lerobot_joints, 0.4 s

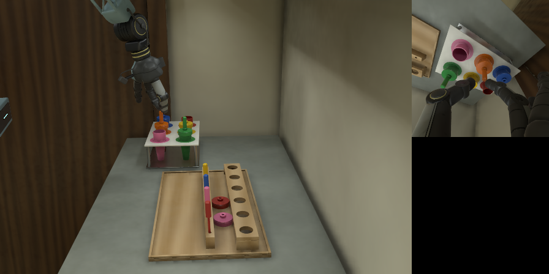R joints 4 25 26 120 -30 22 -63, 659 193 187, 29 9 -95, -30 95 0, 20, tips 0 -23 176, 30 120 161, 0 20 178, -30 118 162. Torso joints 567. Camera 508 -1234 570, 20 92 -33, 98 -22 -2
{"j1.pos": 4.3, "j2.pos": 24.8, "j3.pos": 26.4, "j4.pos": 120.0, "j5.pos": -30.0, "j6.pos": 22.4, "j7.pos": -62.8, "grip.pos": 13, "thumb_x.pos": 0.0, "thumb_y.pos": -22.8, "thumb_z.pos": 175.7, "index_x.pos": 30.3, "index_y.pos": 119.8, "index_z.pos": 161.0, "middle_x.pos": 0.0, "middle_y.pos": 20.4, "middle_z.pos": 178.0, "ring_x.pos": -30.3, "ring_y.pos": 117.9, "ring_z.pos": 162.4, "t1.pos": 567.5}

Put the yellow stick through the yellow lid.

{"j1.pos": 11.6, "j2.pos": 22.8, "j3.pos": 25.0, "j4.pos": 120.8, "j5.pos": -27.4, "j6.pos": 22.3, "j7.pos": -64.7, "grip.pos": 13, "thumb_x.pos": 0.0, "thumb_y.pos": -23.3, "thumb_z.pos": 175.7, "index_x.pos": 30.3, "index_y.pos": 124.4, "index_z.pos": 156.9, "middle_x.pos": 0.0, "middle_y.pos": 20.6, "middle_z.pos": 178.0, "ring_x.pos": -30.3, "ring_y.pos": 124.6, "ring_z.pos": 157.1, "t1.pos": 567.4}
